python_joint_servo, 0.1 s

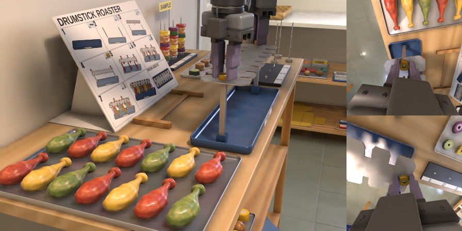R joints 50 47 -93 117 -72 -38 125, 283 -197 171, 0 0 -100, 50 -87 0, 25. L joints 76 39 -126 118 -53 -29 -127, 284 193 170, 0 0 -100, 94 -34 0, 24. Torso joints 712. Base. Camera 83 1008 397, 34 -87 -36, -93 -36 0
right.servo_j([0.881, 0.816, -1.618, 2.035, -1.252, -0.663, 2.175])
right.gripper.move(0.025)
left.servo_j([1.330, 0.676, -2.197, 2.061, -0.929, -0.508, -2.219])
left.gripper.move(0.024)
torso.move(0.712)
base.move(0.000, 0.000, 0.000)

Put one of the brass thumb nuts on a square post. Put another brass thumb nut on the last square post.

right.servo_j([0.836, 0.818, -1.562, 2.029, -1.277, -0.677, 2.588])
right.gripper.move(0.021)
left.servo_j([1.345, 0.662, -2.221, 2.059, -0.914, -0.502, -2.646])
left.gripper.move(0.020)
